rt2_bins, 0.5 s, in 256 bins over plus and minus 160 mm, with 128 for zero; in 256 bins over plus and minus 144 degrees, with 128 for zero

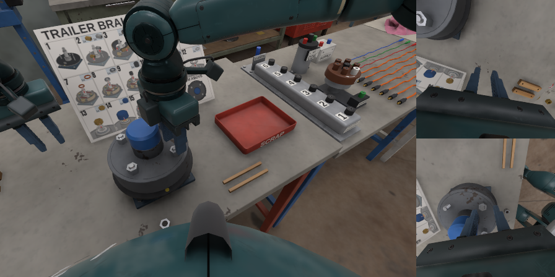R 371 68 148, -1 1 -100, -76 -65 0, 34. L 390 338 126, 0 -1 -100, -63 78 0, 25. Base. Camera 108 0 451, 66 0 -75, 0 -100 0

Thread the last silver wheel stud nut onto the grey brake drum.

0 104 111 126 128 128 173 176 128 128 128 128 128 128 197 128 128 128
